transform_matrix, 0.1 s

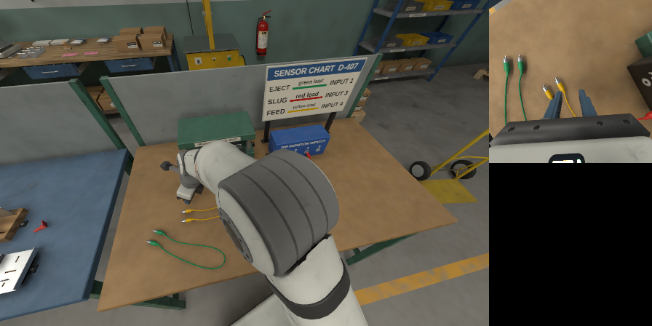R -49 620 80, -20 18 -96, 68 74 0, 32. Base. Head 61 49. Camera -38 218 679, 32 57 -76, 87 -49 0
matrix: -0.711 0.675 -0.196 -0.049 0.651 0.737 0.179 0.620 0.265 0.000 -0.964 0.080; gripper: 0.032
base: 0.000 0.000 0.000
head: 1.058 0.862

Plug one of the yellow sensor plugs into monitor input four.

matrix: -0.813 0.538 -0.223 -0.069 0.519 0.843 0.142 0.610 0.264 0.000 -0.965 0.062
head: 1.057 0.862
